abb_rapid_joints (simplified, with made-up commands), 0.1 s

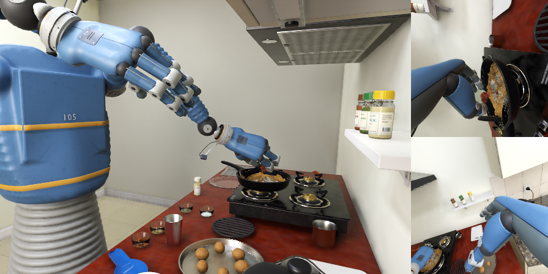R joints 134 42 41 104 100 10 -95, 774 -119 512, 9 77 -63, 99 -13 -2, 154, tips 26 -17 196, 37 167 199, 7 168 200, -22 168 194. L joints 113 -23 -27 99 49 28 -55, 778 513 221, 8 83 -55, -100 9 -1, 52, tips 26 -35 198, 42 -109 199, 10 -116 200, -19 -69 90. Torso joints 303. Camera 1216 -583 486, -56 82 -13, 83 56 2
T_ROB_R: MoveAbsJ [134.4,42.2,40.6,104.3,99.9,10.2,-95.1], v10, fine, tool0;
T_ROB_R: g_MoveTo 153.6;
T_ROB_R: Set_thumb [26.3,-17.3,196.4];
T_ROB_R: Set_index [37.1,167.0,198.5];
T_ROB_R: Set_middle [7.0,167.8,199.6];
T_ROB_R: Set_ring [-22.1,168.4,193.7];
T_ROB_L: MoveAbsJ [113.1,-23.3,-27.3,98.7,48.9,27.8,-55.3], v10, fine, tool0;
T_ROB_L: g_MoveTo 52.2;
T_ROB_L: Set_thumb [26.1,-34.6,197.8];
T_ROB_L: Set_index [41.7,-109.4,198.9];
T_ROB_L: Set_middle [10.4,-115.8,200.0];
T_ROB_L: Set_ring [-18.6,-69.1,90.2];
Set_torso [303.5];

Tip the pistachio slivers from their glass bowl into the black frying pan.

T_ROB_R: MoveAbsJ [134.4,42.1,40.5,104.3,99.8,10.1,-95.0], v10, fine, tool0;
T_ROB_L: MoveAbsJ [109.3,-25.2,-25.1,97.7,58.8,39.8,-69.6], v200, fine, tool0;
T_ROB_L: g_MoveTo 37.5;
T_ROB_L: Set_thumb [24.7,-46.5,195.8];
T_ROB_L: Set_index [41.5,-107.9,198.5];
T_ROB_L: Set_middle [10.3,-105.8,197.0];
T_ROB_L: Set_ring [-18.6,-69.2,90.2];
